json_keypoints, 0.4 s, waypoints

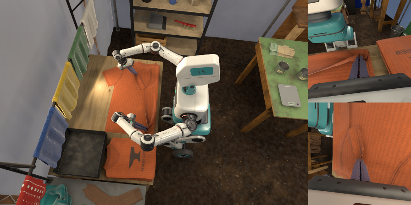R 481 -266 835, -53 0 -85, 85 1 -53, 2. L 341 220 830, -76 0 -64, -1 100 0, 3. Base. Camera 306 747 2304, -1 -46 -89, -99 -9 6
{"right": {"points": [544.2, -265.4, 936.7, 471.4, -265.7, 840.7, 490.4, -265.5, 828.9]}, "left": {"points": [432.4, 220.5, 907.1, 340.5, 231.7, 829.9, 340.7, 208.5, 829.8]}, "base": [0.0, 0.0, 0.000]}

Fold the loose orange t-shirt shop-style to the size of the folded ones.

{"right": {"points": [537.1, -266.9, 928.5, 453.4, -267.7, 839.7, 490.7, -267.3, 815.7]}, "left": {"points": [433.6, 230.9, 903.1, 341.7, 255.0, 825.6, 342.5, 203.8, 825.5]}, "base": [0.1, 0.0, 0.000]}
